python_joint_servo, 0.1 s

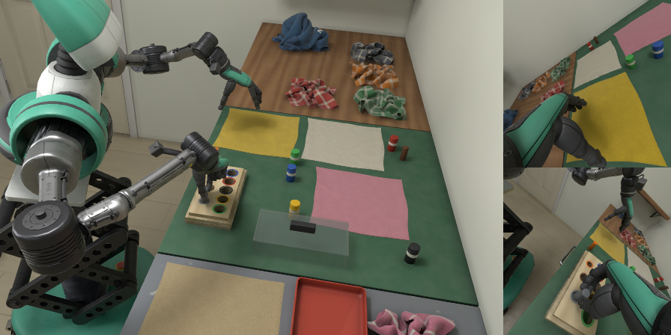R joints -24 92 42 131 115 -61 -35, 386 -206 912, -1 0 -100, 30 95 0, 10, tips 15 33 124, 23 59 125, 7 58 125, -10 43 56, -22 42 51. L joints 71 48 -45 121 49 -98 53, 527 160 939, 0 0 -100, -100 0 0, 96, tips 15 12 123, 21 -106 124, 4 -106 125, -13 -107 122, -28 -104 102. Torso joints 169. Base. Camera 327 -1072 1643, 16 78 -60, 99 -16 5
right.servo_j([-0.427, 1.613, 0.737, 2.289, 2.011, -1.066, -0.603])
right.gripper.move(0.010)
right.move_thumb(0.015, 0.033, 0.124)
right.move_index(0.023, 0.059, 0.125)
right.move_middle(0.007, 0.058, 0.125)
right.move_ring(-0.010, 0.043, 0.056)
right.move_little(-0.022, 0.042, 0.051)
left.servo_j([1.237, 0.830, -0.779, 2.119, 0.848, -1.705, 0.922])
left.gripper.move(0.096)
left.move_thumb(0.015, 0.012, 0.123)
left.move_index(0.021, -0.106, 0.124)
left.move_middle(0.004, -0.106, 0.125)
left.move_ring(-0.013, -0.107, 0.122)
left.move_little(-0.028, -0.104, 0.102)
torso.move(0.169)
base.move(0.000, 0.000, 0.000)

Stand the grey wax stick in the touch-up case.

right.servo_j([-0.437, 1.610, 0.725, 2.294, 1.997, -1.050, -0.607])
right.gripper.move(0.000)
right.move_thumb(0.016, 0.046, 0.120)
right.move_index(0.022, 0.053, 0.123)
right.move_middle(0.006, 0.051, 0.122)
right.move_little(-0.021, 0.041, 0.051)
